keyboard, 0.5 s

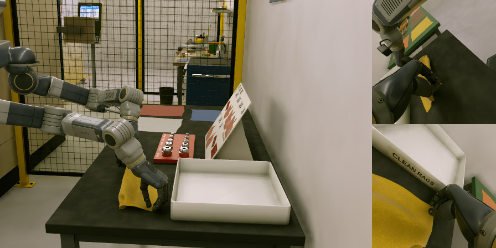R -86 538 1035, -9 100 0, 99 9 -5, 4, tips 15 38 124, 21 56 125, 5 56 126, -13 57 121, -28 59 109. L -203 488 1229, 0 100 0, 1 0 100, 0, tips 13 -38 124, 25 -49 125, 6 -54 126, -10 -43 56, -22 -42 51. Base. Camera 554, 1 27 96, 100 -2 0

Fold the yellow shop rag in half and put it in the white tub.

R> middle -1 0 -1 L> a15 r23 w7
